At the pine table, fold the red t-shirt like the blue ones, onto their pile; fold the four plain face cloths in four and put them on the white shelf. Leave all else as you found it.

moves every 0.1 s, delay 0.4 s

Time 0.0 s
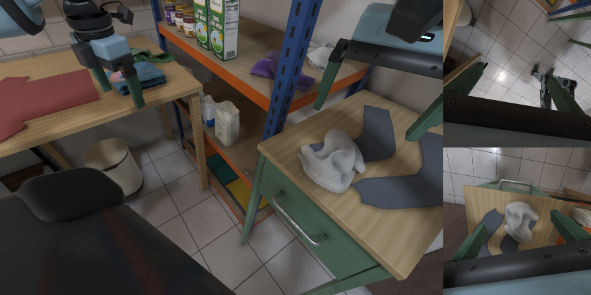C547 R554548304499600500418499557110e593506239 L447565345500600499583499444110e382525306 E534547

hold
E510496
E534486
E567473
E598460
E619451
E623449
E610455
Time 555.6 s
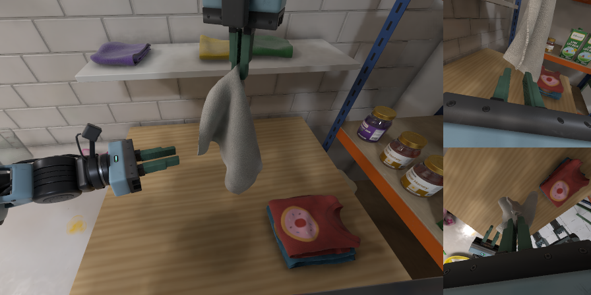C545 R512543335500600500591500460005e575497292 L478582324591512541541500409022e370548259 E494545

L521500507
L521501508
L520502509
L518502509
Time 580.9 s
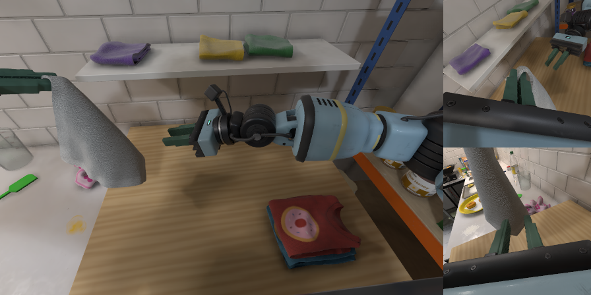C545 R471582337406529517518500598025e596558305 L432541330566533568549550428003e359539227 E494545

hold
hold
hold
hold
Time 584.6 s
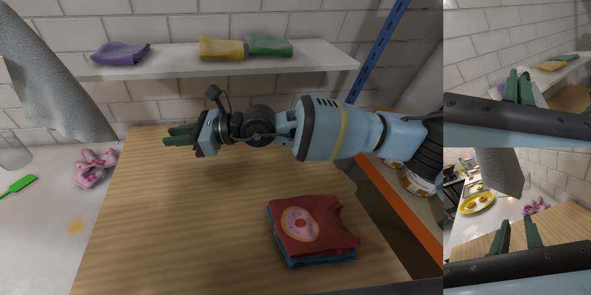C545 R471582338406529517518500598025e596558305 L419517337546487588582544463003e359535221 E494545

L497516499492499504500e499504498
L499521498490500504500e499504497
L501522496490501504500e500502497
L504523494489503505500e499504498
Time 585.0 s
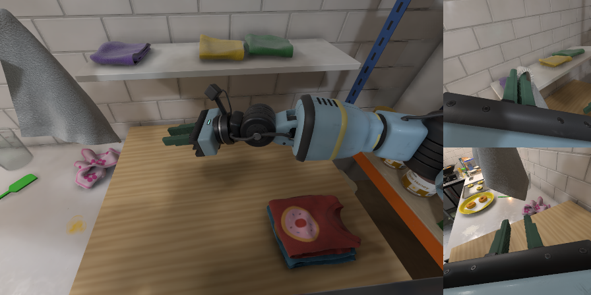C545 R471581338406529517518500598025e596558305 L417520338543492590583543464003e359535221 E494545

L508522491489506505500e499505499
L512523487489509505500e499506499
L514521484490511505500e499505499
L518518480491513504500e498507500
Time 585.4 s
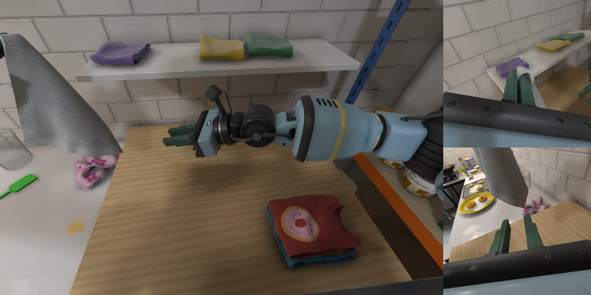C545 R471582337406529517518500598025e596558305 L417529337544508589580543457003e359536220 E494545

L520514479492514503500e498506500
L514509486492508503500e499501503
L506502495491500504500e500495508
L503500500491495504500
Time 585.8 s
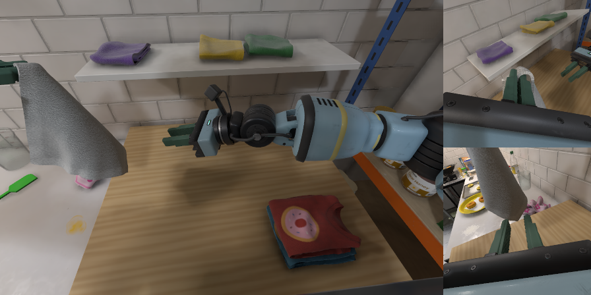C545 R471582337406529517518500598025e596558305 L423538331555525580569541440003e358539219 E494545

L502499502491494504500
L502499502491494504500e502489511
L501499501490494505500
L501500501490494505500e503490514
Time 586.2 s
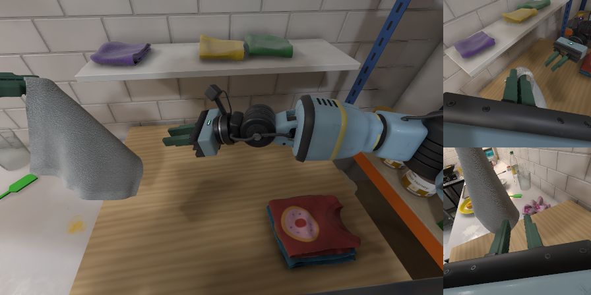C545 R471582337406529517518500598025e596558305 L427541326559538572562536430003e358540221 E494545

L502498501491493504500
L502500501490493504500
L501499501489493505500
L501499501489493505500e507487518
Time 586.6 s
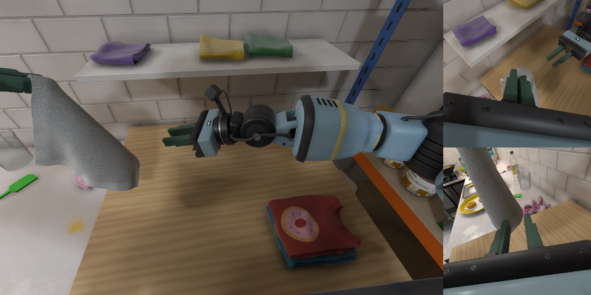C545 R471582337406529517518500598025e596558305 L428541326549551570566530432003e360535225 E494545

L501499501489493505500
L501500501489492505500
L501499500489492505500
L501500499493495503500
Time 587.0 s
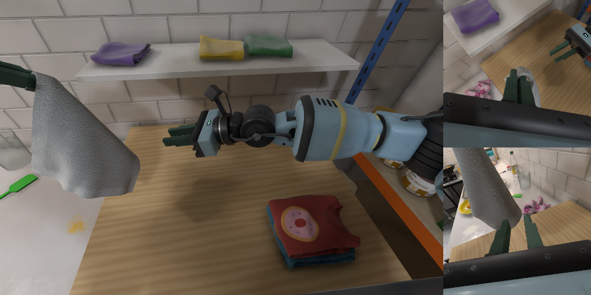C545 R471582338406529517518500598025e596558305 L429541327538565566571525435003e362529232 E494545

hold
L499500500500500500500
hold
hold
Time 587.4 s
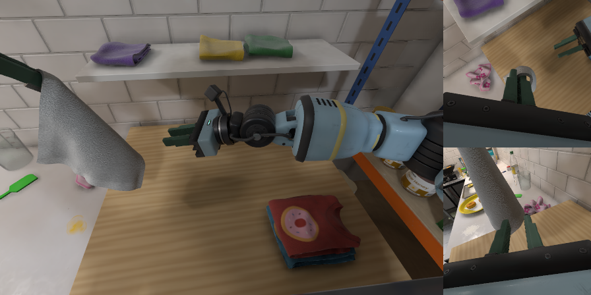C545 R471582338406529517518500598025e596558305 L429541327527576559576521439003e366522239 E494545

L501500500495496502500
L501500500489493505500
L501500500487492506500e515486522
L501501500487491506500
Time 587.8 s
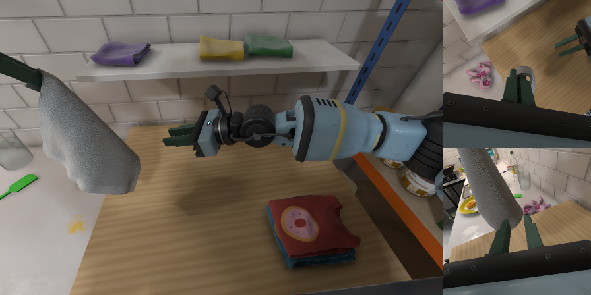C545 R471582338406529517518500598025e596558305 L429541327525578558577520439003e367521240 E494545

L500501500488490505500
L499500500489489504500
L500501500490486502500
L500501501493483500500
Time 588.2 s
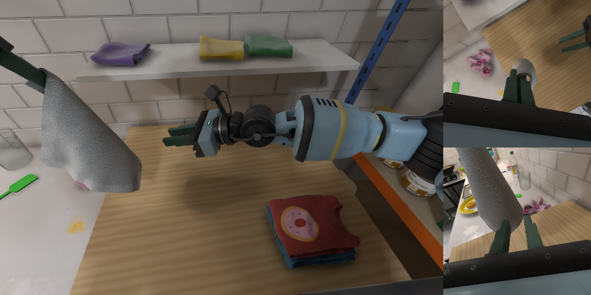C545 R471582338406529517518500598025e595558305 L430541327515587547581517444003e371517246 E494545

L501500502494483499500
L501500502494483498500
L501501502494482498500
L500501502495482499500e512491508
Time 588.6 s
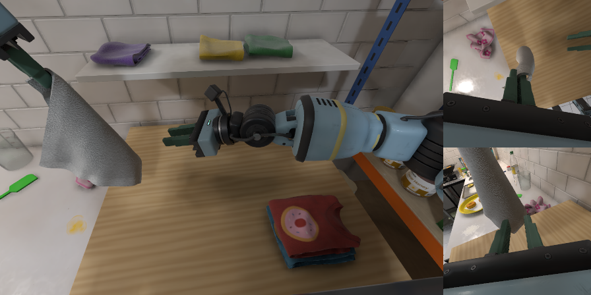C545 R471582338406529517518500598025e596558305 L430541327504594535588513455003e377511253 E494545

L501500502495482499500
L501500502494482498500
L501500502494482498500
L500500502494482499500
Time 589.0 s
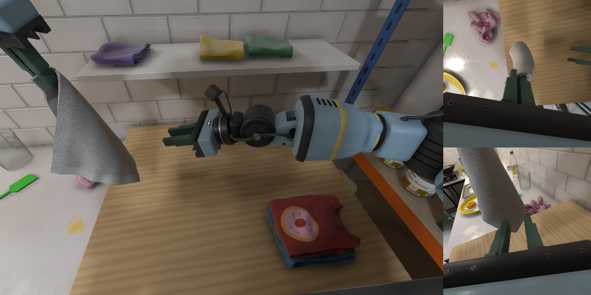C545 R471582338406529517518500598025e596558305 L430542328497597525598508481003e382508257 E494545

L501500502494482498500
L501501502495482498500e511495507
L500501501495483499500
L500500501494482499500
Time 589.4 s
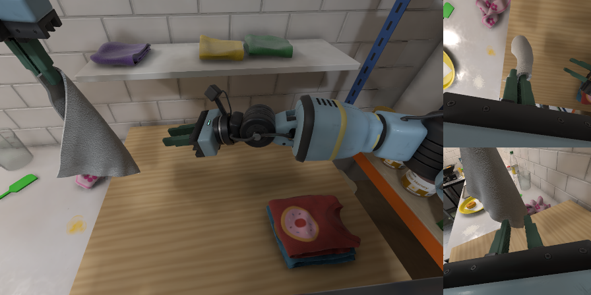C545 R471582338406529517518500598025e596558305 L430541329494599515600505507003e387505261 E494545

L501499501495482498500
L501500500495483498500
L500500500496484498500
L500501501497484497500e503498501
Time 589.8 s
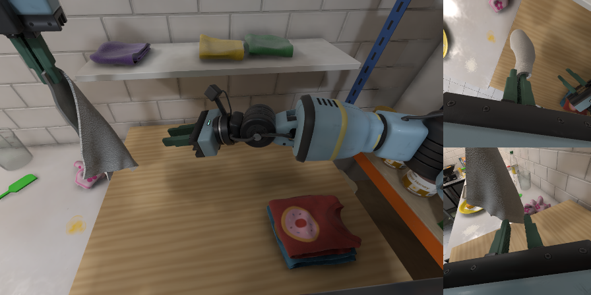C545 R471581337406529517518500598025e596558305 L431541329493600504594505533003e392503264 E494545

L501501501498484496500
L501500501499485496500
L501501501499485497500
L501500501499485497500
